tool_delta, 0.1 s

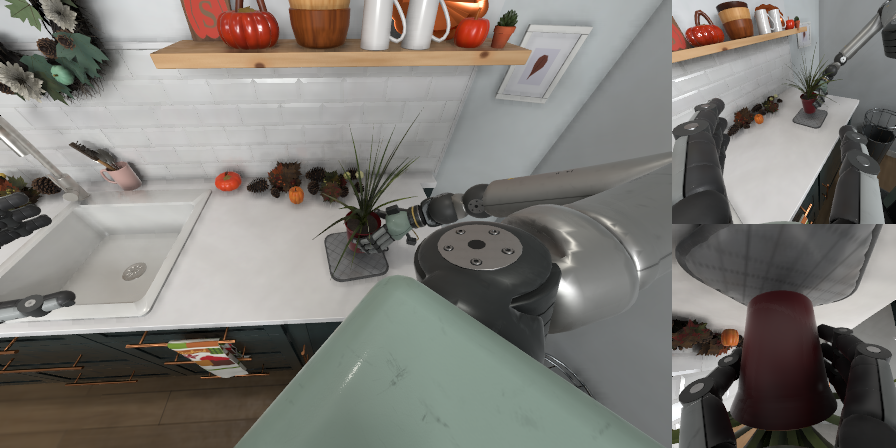R 81 509 436, -81 57 16, -18 1 -98, 82, tips 0 -52 145, 23 44 147, 0 47 147, -23 46 147. L -370 229 161, 69 16 70, 66 26 -71, 126, tips 0 76 145, 23 -74 147, 0 -74 147, -23 -74 147. Camera 1525, 0 74 68, 100 0 0

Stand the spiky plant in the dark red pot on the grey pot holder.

R515512512495500497485t500530497i500482498m500482498r500482498 L500500500500500500500
